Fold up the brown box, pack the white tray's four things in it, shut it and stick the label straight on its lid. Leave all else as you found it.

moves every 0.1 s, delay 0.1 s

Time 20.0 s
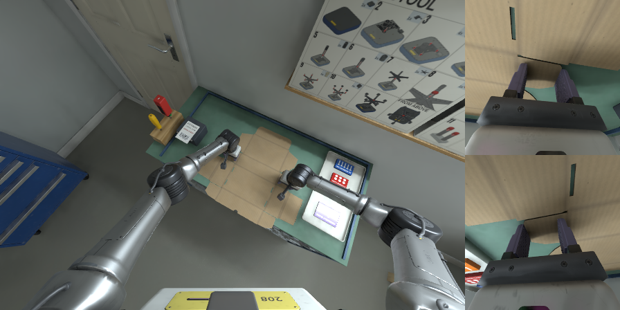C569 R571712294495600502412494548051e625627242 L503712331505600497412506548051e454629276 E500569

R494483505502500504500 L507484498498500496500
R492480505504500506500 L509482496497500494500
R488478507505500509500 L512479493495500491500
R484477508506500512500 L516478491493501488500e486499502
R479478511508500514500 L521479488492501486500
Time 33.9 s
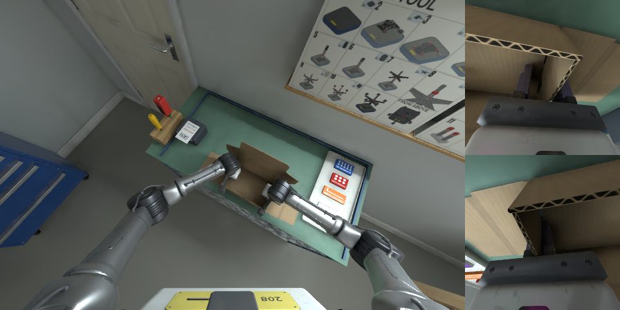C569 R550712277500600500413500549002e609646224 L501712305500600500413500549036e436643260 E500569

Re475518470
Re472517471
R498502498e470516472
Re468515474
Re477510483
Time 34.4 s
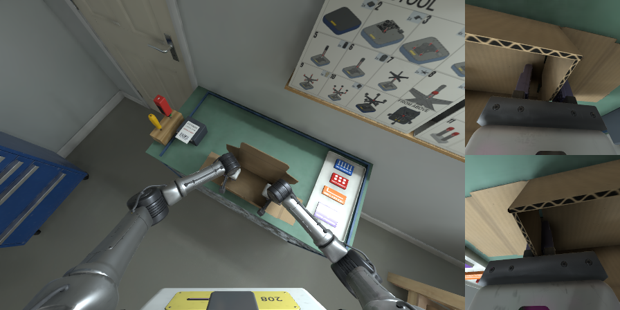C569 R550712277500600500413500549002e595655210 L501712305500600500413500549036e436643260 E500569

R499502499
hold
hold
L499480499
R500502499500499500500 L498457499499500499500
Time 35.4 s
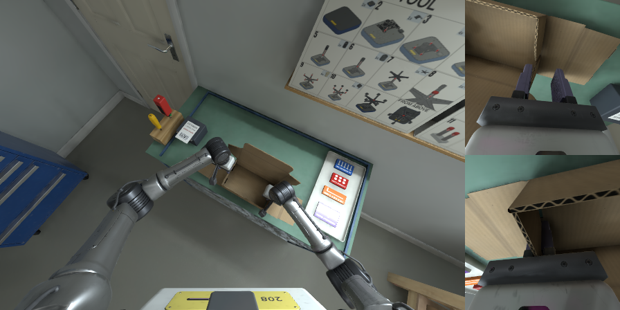C569 R550712277492600505413491549002e595655205 L492684309517598490414520548036e420637263 E500569

R500501499504500508500 L455478523491500483500
R500501499504500509500 L453487524491500483500
R500500499504500509500 L453496524491500484500
R500500499504500509500 L456509524491500484500
R500500500504500508500 L461520521491500484500
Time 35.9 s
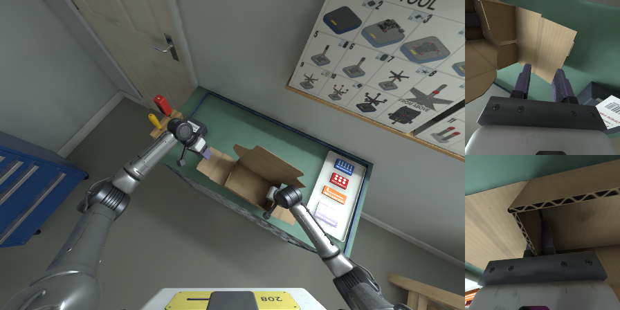C569 R550712276478597512415475547002e599653200 L469679321544586475425551542039e407631263 E500569

R500499500503500506500 L477529512491500484500
L492531504492500485500
R500500500 L501521499495500491500
L501509499498500497500
L500501500
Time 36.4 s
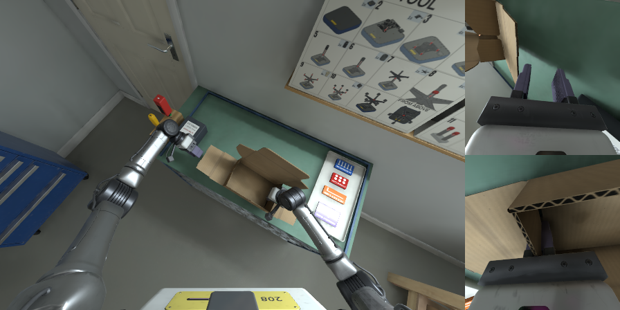C569 R550711276474595514416470546002e600653199 L463690324561572466437570535039e414632265 E500569

hold
L502501499500500500505
L513506492
L524508486500500500520
L526495485
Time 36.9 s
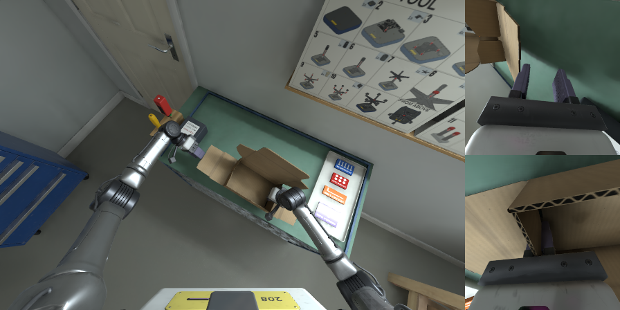C569 R550711277474595514416470546002e600653198 L468692321561572466437570535051e415635263 E500569

L520477489500500500515
L521469488
R497500502500500501500 L524472486499500499500
R497500502497500495500 L528491484496500493500
R497501502493500489500 L527514484492500486500
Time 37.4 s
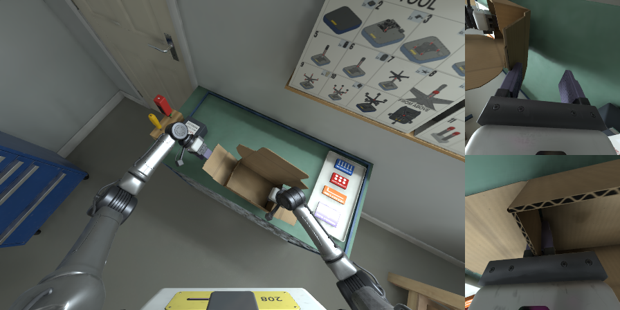C569 R551712276479597512415476547002e599653200 L479681315564569465440573533066e413637260 E500569

R496502502492500486500 L525530486490501483500
R498503500491500486500 L523533487491500484492
R498503500494500489500 L523524487495500490500
R499503500496500494500 L523512486499500497484
L523504487505500509500
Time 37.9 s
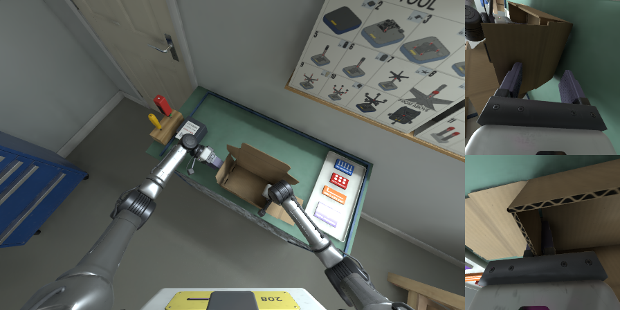C569 R550712277500600500413500549002e593655208 L491693309576549457457587524057e426643257 E500569

L522502487510500519488
L519502490514500525500e489497499
L515503491515500528497e493495504
L513504492516500528500e500495507
L512506493516500528500
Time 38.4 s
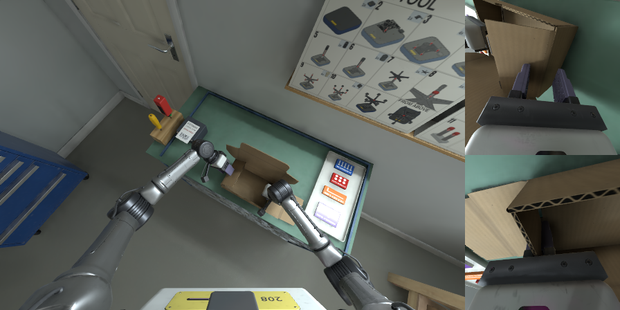C569 R550712277500600500413500549002e593656208 L500694304548584474426554540042e423642257 E500569

L509512495515501528500
L504517498515500528497
L500520500514500526500
L498522501512500522497
L498525501507500514500
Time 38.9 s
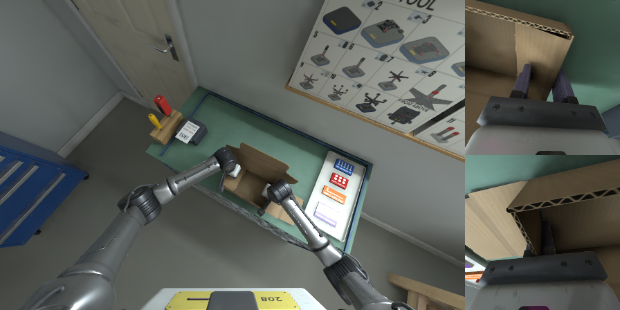C569 R550712277500600500413500549002e593656208 L503702303505600498413505548036e432641261 E500569

L497527501502500506484
L495518501500500501500
L496508500500500499479
L495505500
L494504501500500501500
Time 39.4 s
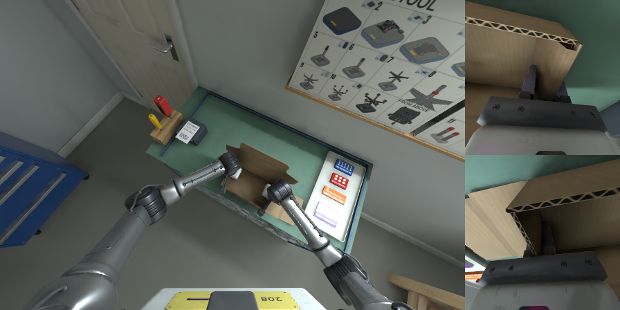C569 R550712277500600500413500549002e593656208 L501707304501600499413502549021e434642260 E500569

hold
L498504499500500502494
L499504498500500501495
hold
hold
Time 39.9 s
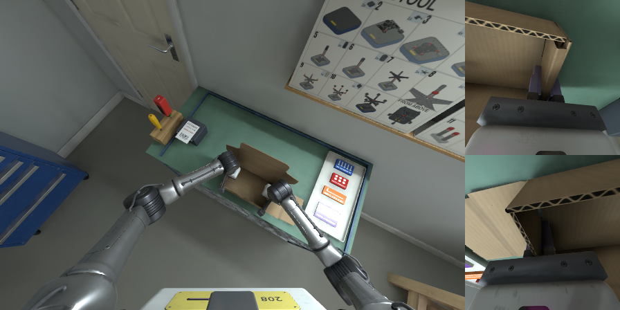C569 R550712277500600500413500549002e593656208 L500707304500600500413500549008e434642261 E500569

L499514498499500500509
R499503499499500500525 L499523498
L499525498
L498522497499500500500
hold
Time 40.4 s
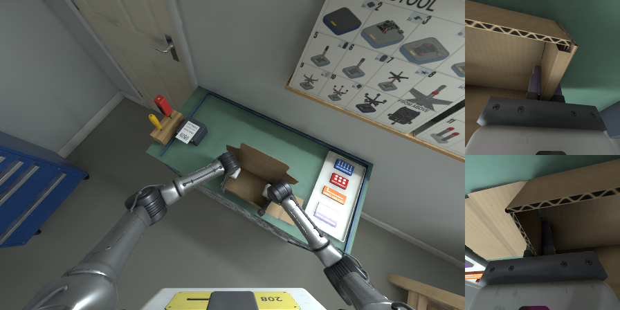C569 R550712277500600500413500549005e593656208 L500711305500600501413500549009e435643260 E500569

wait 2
R501502498
hold
L498512497499500501490
R501502498500500500500 L498506497
R501498498 L498501497
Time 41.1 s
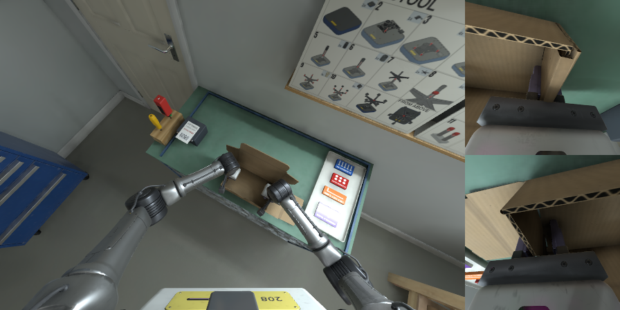C569 R550712277500600500413500549027e593656208 L500711305500600501413500549009e435643260 E500569

R501479498 L498500497
R500458498500500501503 L499500498499500500500
R504446498502500505500 L499500501498500498500
R511447495505500509505 L500500501497500495500
R522454488507500513500 L500500500496500493500
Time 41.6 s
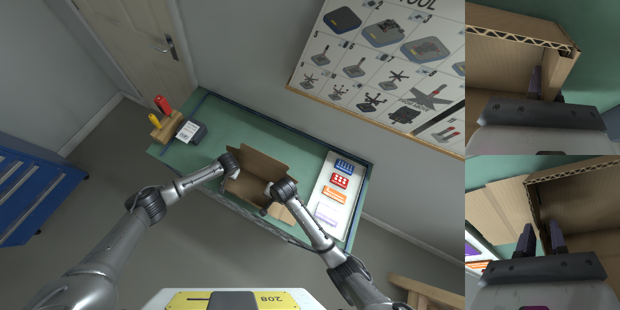C569 R551695276495600502413495549027e598654205 L500710304502600499413502548009e434643260 E500569

R532462481508500515507 L500500500495500492500
R540472476509500516500 L499499500495500492500
R544479474509500517503 L499499500495500492500
R545488473509500517500 L500500500496500492500
R546496474509500517500 L500500501496500492500
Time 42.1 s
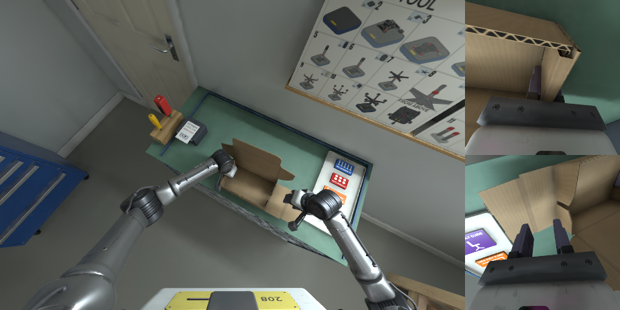C569 R569679266468593517418464545037e619637181 L499710304515598491414518548009e431643259 E500569

R543509476509500516500 L499499501496500492500
R538520479509500516500e508471462 L498499501496500492500
R524529487510501516500 L498499501497500495500
R509530495509501515503
R500520500506500509500
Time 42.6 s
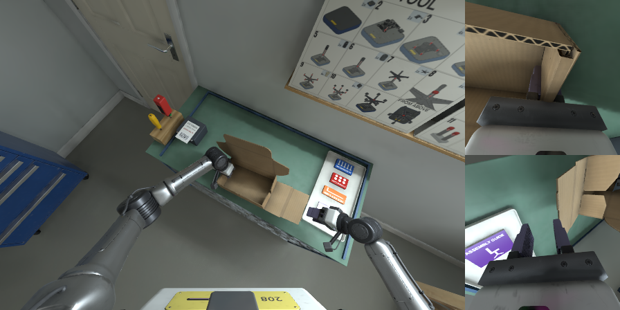C569 R587687255443576531434435537037e622626164 L499710304526595485417530546009e429643258 E500569

R499508501
hold
hold
hold
hold
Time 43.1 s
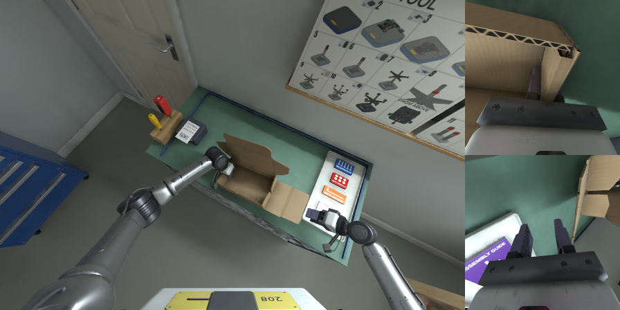C569 R587690256439572534437431535040e621627164 L499710305526595485417530546009e429643258 E500569

hold
R487506507500500500503
R475508514500500500518
R472495516 L499500500
R479477512500500500525
R482468510
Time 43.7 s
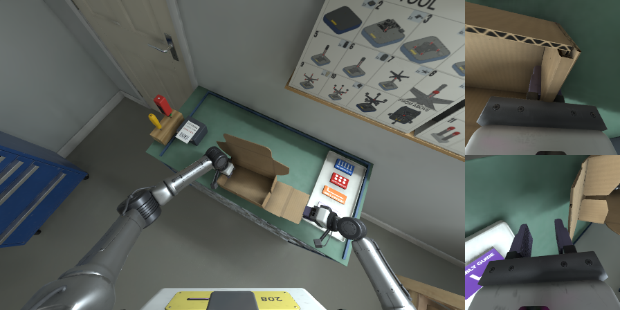C569 R578690260439572534437431535051e619631168 L499710305526595485417530546009e429643258 E500569

R479471512501500502500 L501501499501500501500
R474491515504500508500 L500501500504500508500
R474513514507500514500 L500501500508500514500e507496507
R477528513509500517500 L503501499510500517500
R478532512509500516493 L503502499509500516500
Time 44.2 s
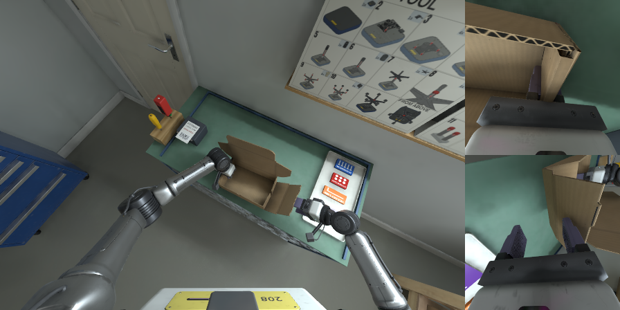C569 R566685267430561538447421530065e613638172 L499710304514599492414517548009e432642260 E500569

R477524513506500510500 L502502499506500512500
R476512513502500503484 L501501500503501507500
R477504513495500491500e493511515
R478501511490499481482e497509519
R481501510486500475500e493512523
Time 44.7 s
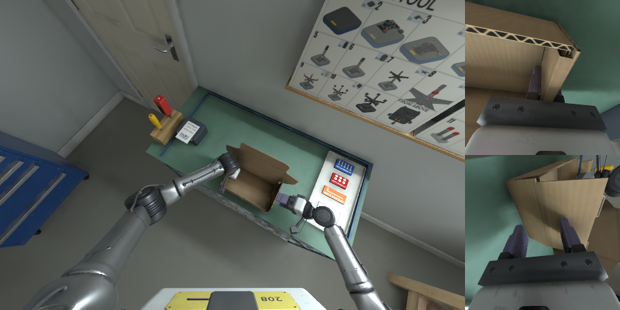C569 R554693273428557539450418528050e605646180 L500710304500600500413500549009e434642261 E500569

R485504509485500472497e485515528
R486506508484500471500
R488507507484500471500
R493511505484500472500
R498516502484500472497
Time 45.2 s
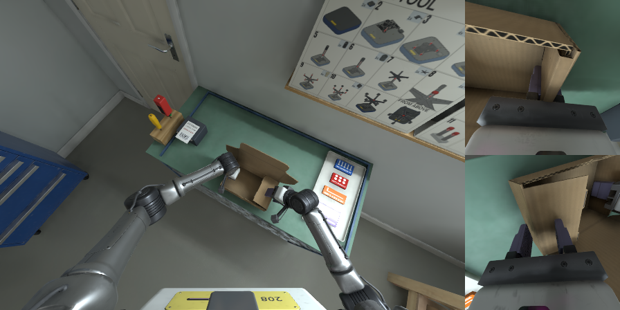C569 R547696277465592519420460545042e596654196 L500711304500600500413500549009e434642260 E500569

R501520500485500474500
R501522499488500478497
R502526498492500486500
R502528497496500495490
R504520496499499500484
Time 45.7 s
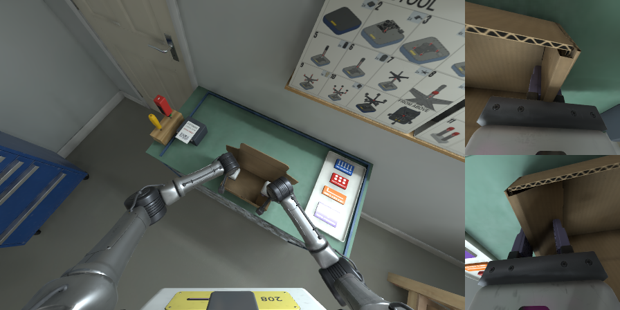C569 R548706278501600500413501549033e588657207 L500711304500600500413500549009e434642260 E500569

R503509496500499501490
R504506495499500500490
R505505495499500500490
R505504495499500499490
R505504495498499498490
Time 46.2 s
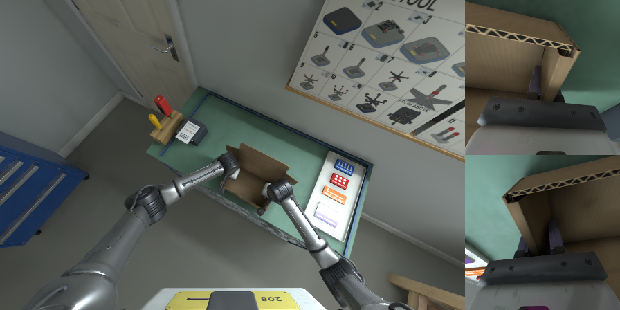C569 R549707277498600501413497549022e590656205 L500711305500600500413500549009e434642260 E500569

R504505495498499497490
R503507496498500497490 L500501498499500500508
R502516496 L500506498
R501524497 L501512498
R500522497 L501513498
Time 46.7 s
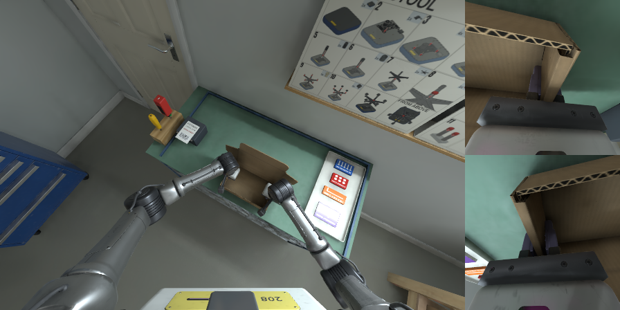C569 R550710277500600501413500549012e590657206 L500711305500600500413500549009e435642260 E500569

hold
R500514497499499500497
R500513497500499500497
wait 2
R500510497500500500511
R500507497500500500527
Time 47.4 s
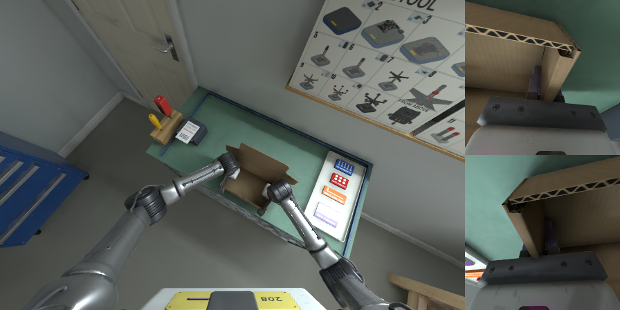C569 R550711277500600500413500549011e589657206 L500711305500600501413500549009e434642260 E500569

R500504497
R500501497500499500526
R497499499
R494498500499500500504
hold
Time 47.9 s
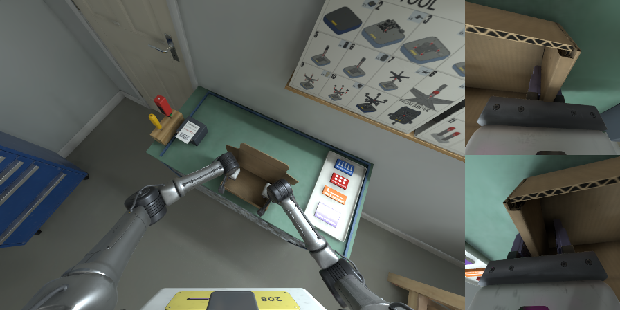C569 R548709277500600500413500549034e589657206 L500711305500600501413500549009e435642260 E500569

hold
hold
R502500499500500500496
hold
R503500499500500500490
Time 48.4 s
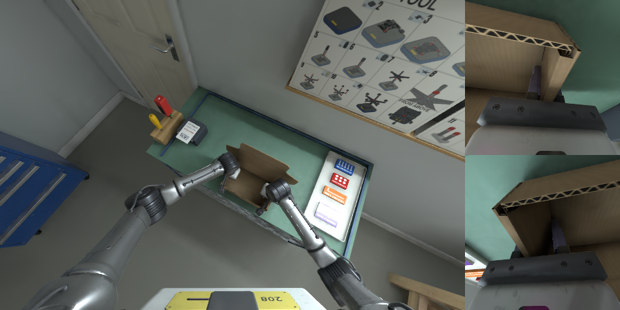C569 R548710277500600499413500549030e588657206 L500711305500600501413500549009e435642260 E500569

R504499498500500500490
R503498499500500500490
R504497498500500500490
R504497498500500500490
R504498498500499500491
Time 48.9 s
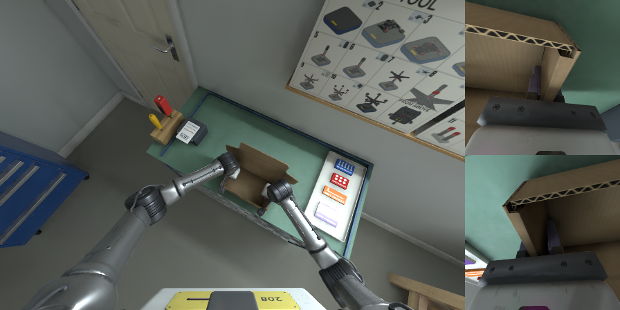C569 R550709276500600500413500549012e590657205 L500711305501600500413500549009e435642260 E500569

R501499500500499500495
R501499500
R500499500500500500500
R500499500501500500495
R500499500
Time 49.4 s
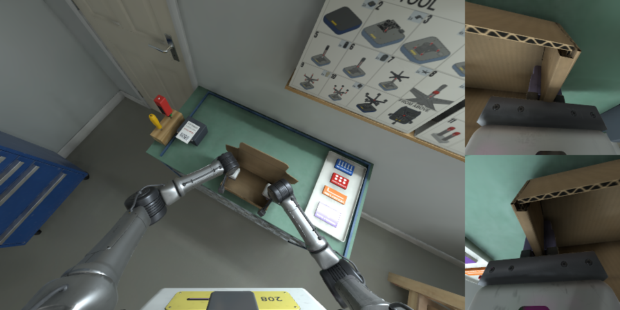C569 R550709276500600499413501549009e590657205 L500711305501600500413500549009e435642260 E500569

R500501500501500501497
R500510500
R500518500
R500518500500500500508
hold
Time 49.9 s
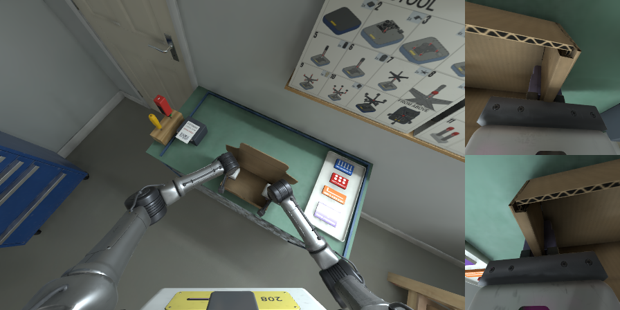C569 R550711276501600500413501549010e589657205 L500711305500600501413500549009e435642260 E500569

hold
hold
R500511499500500501513 L500510497499500500513
R500508499 L500508497
R500505498 L500505497
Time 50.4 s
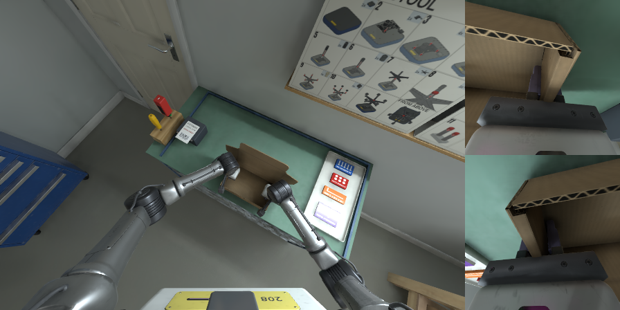C569 R550711277500600501413499549022e589657205 L500711305500600501413500549012e434642260 E500569

R501500498 L500500497
R501482498 L500482498
R501462498499499500504 L500462498
R506453497 L498451502500506500500
R514457493500498500510e520493498 L497455503500512499500
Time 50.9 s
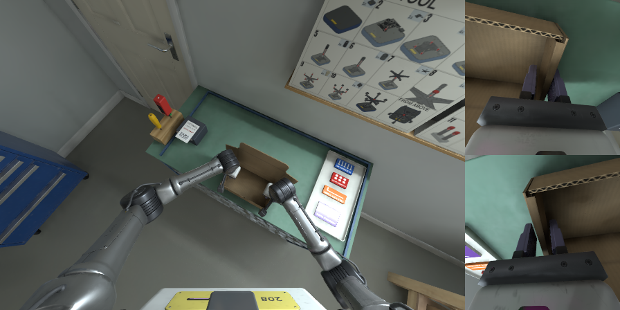C569 R551698276500600500412500548026e592656205 L500698304500600500414500551022e430640262 E500569

R528471485499488500500e535486493 L495462502500520498500e482483515
R539485480499477499510e549478488 L495467502500526497503e481481515
R546494480500471499500 L495469505501529496500e483480515
R547498481500468500510 L496469507501529496504
R547500482499467500500 L496470508500529497500
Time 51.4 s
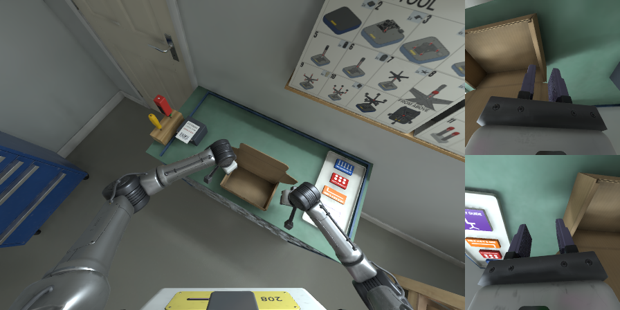C569 R570689267500600500401500511054e616644199 L497680306506600500445503583026e421631270 E500569

R547502484500467500510 L496470510500528497500
R548504486500468500500 L497471513500528496500
R549506487500467500510 L498472515500529496503
R549508489500467500500 L499473517501529497500
R548510491500467500510 L500475520501529497500
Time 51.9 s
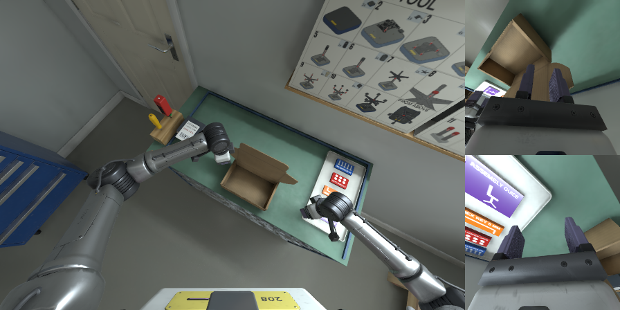C569 R594691260500600500411500454074e640620197 L496664313511599496493504600029e418620278 E500569

R547514492499467500500 L501480523501529497500
R545518494500468500510 L504485526500529496503
R538527497500472500500 L507497526500529496500
R529532499500478500500 L507508523501527497500
R515524500500487500500 L504510514501517498500
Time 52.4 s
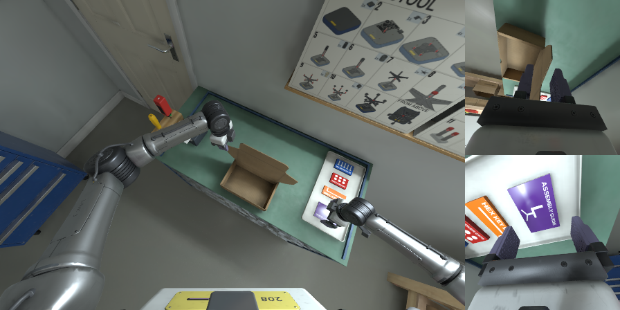C569 R615703257500600500446500416092e647608200 L498659325514599491543502590032e423613285 E500569

hold
hold
L500500500500500500500
hold
hold
R498513499500500500497
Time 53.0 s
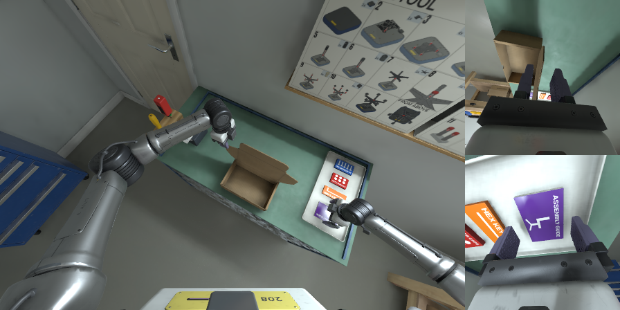C569 R617705257500600500450500414092e646609200 L498661327514599490548502587032e424612285 E500569

R497525498
R496521498
R499508500500500500497
R502500501
R501499500500500500497
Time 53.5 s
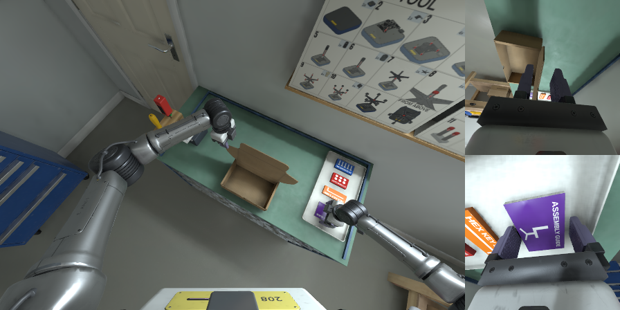C569 R616712257500600500450500413087e643615199 L498661327514599490548502588032e424612285 E500569

R499500499
R499500500500500500497
R500500500
R500500500500500500497
hold
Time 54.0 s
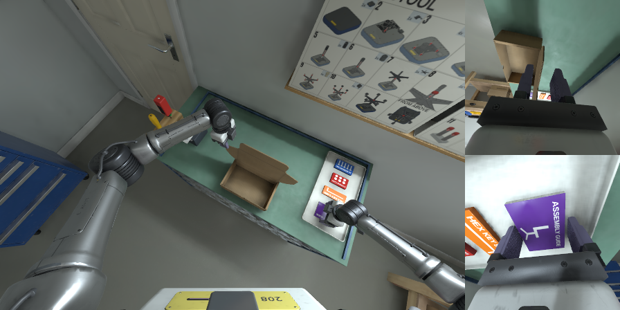C569 R616712257500600500450500413078e643614199 L498661327514599490548502588032e424612285 E500569

R500500500500500500497
hold
R500500500500500500497
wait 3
R496478500
R488457500
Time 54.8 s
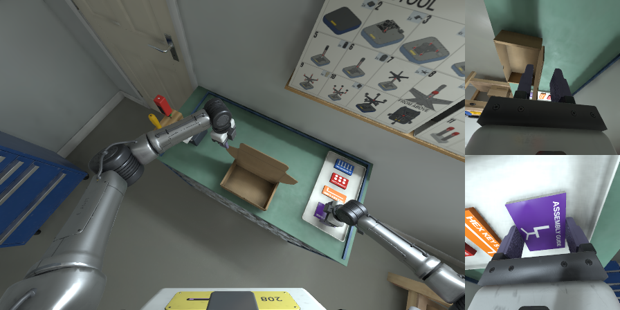C569 R616711257500600500450500414073e645612199 L498661327514599490548502588032e424612285 E500569

R473454502 L501500500
R457466503e498505500
R445478505
R442486507500499500500
R442491511
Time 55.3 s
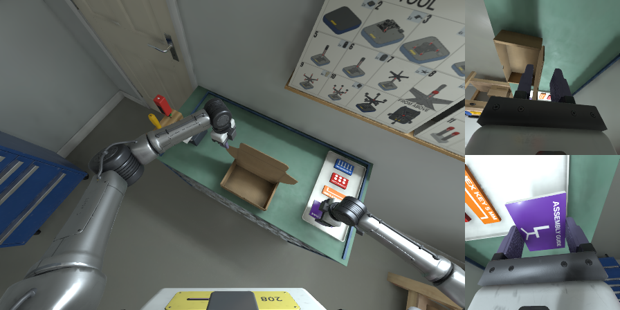C569 R597693258500600500450500413073e643616201 L498660326514599490548502588032e424612285 E500569

R442495513
R443498516
R444499520500499500500
R446499525
R448500527
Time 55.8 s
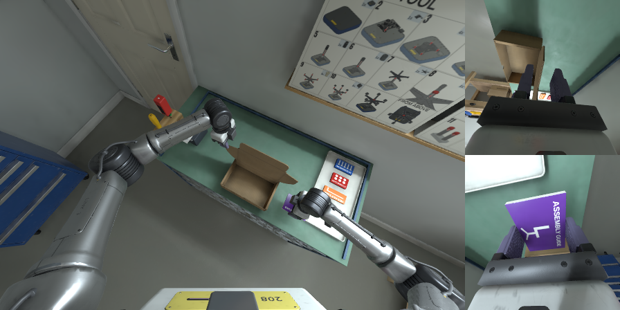C569 R568691266501600500451500413073e623638211 L498660326514599490548502588032e424612285 E500569

R449500528
R448500529
R448500529
R449501528
R451505528
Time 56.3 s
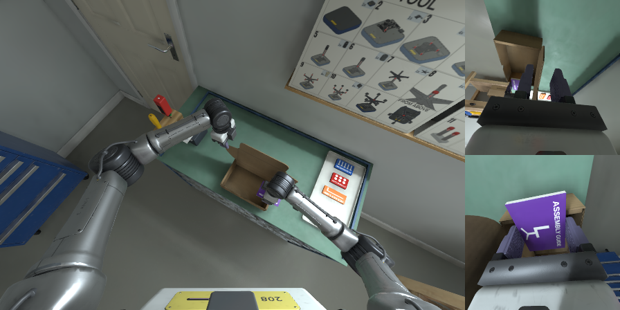C569 R541691281501600500451500413073e599650229 L498660326514599490548502588032e424612285 E500569

R455513526
R469531518
R485546509
R498545502
R502534500
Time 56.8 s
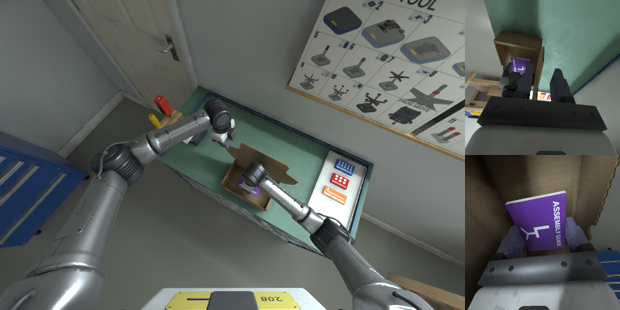C569 R524705291501600499451500413073e583653236 L498660326514599490548502588032e424612285 E500569

R502518500
hold
hold
hold
R500500500500500500513
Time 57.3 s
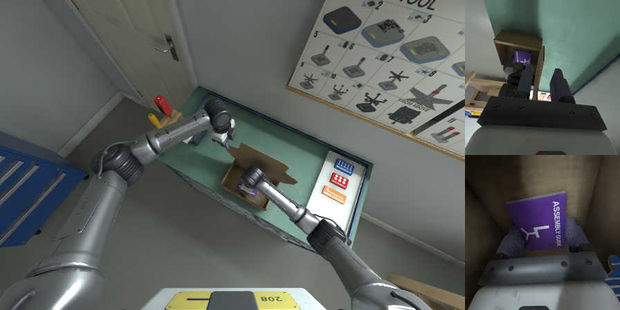C569 R525712291501600500451500413073e583654235 L498660326514599490548502588032e424612285 E500569

hold
hold
hold
hold
hold
R500497500
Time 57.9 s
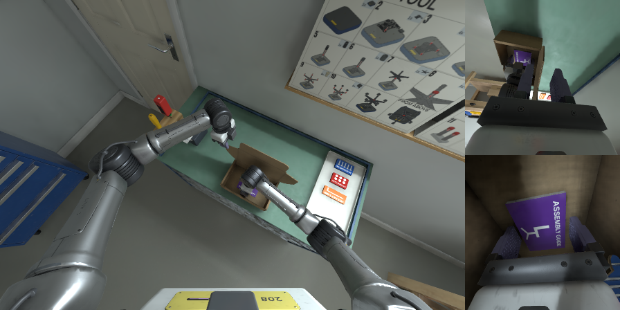C569 R524712291501600500451500413086e583654235 L498660326514599490548502588032e424612285 E500569

R500477500
R502457498
R511451493
R524460486
R538476478
